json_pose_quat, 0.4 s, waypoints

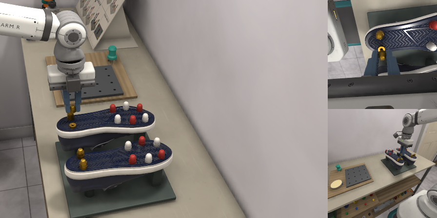R 396 36 976, 1 0 -100, 100 0 1, 15. Base. Camera 281 -868 1663, 30 74 -60, 95 -31 10
{"arm": {"position": [0.396, 0.036, 0.976], "rotation": [0.001, 0.708, 0.707, 0.003], "gripper": 0.015}, "base": [0.000, 0.000, 0.000]}

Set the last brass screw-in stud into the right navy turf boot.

{"arm": {"position": [0.393, 0.026, 0.970], "rotation": [0.004, 0.705, 0.709, 0.001], "gripper": 0.000}}
